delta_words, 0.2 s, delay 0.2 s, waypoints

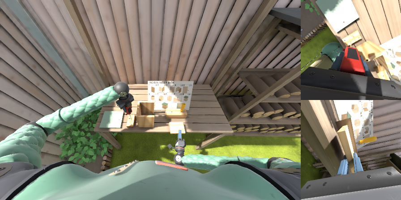R 249 842 308, 16 0 99, 0 -100 0, 15. L -169 632 408, -1 100 1, 71 0 71, 42. Base. Head 0 52. Camera 1644, 0 79 61, 100 0 0

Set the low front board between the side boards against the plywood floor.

R left 25 up 28 away 7 tipnear 4 ccw 3 tipright 6 close 15 L right 1 up 3 near 27 tipnear 6 ccw 7 tipleft 2 close 10 B499500500
